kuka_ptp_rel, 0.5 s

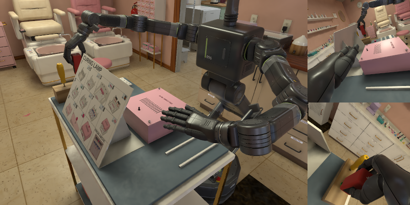R joints 106 44 -90 52 87 -63 9, 686 -398 201, 1 1 -100, 100 0 1, 36, tips 17 22 124, 20 72 125, 4 72 125, -13 69 121, -28 69 109. L joints 79 47 -60 49 134 -88 -62, 566 293 148, -14 -50 -85, -38 82 -42, 30, tips 55 -104 74, 27 -144 97, 4 -154 102, -18 -145 98, -40 -122 85. Torso joints 240. Base. Camera 975 626 577, -52 -67 -53, -80 60 2

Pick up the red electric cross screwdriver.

R: PTP_REL {A1 0.96, A2 -0.52, A3 0.40, A4 -0.91, A5 0.10, A6 -1.23, A7 -0.51}
R: GRIP(21.0)
R: SET_thumb({thumb_x -1.2, thumb_y 0.5, thumb_z -0.1})
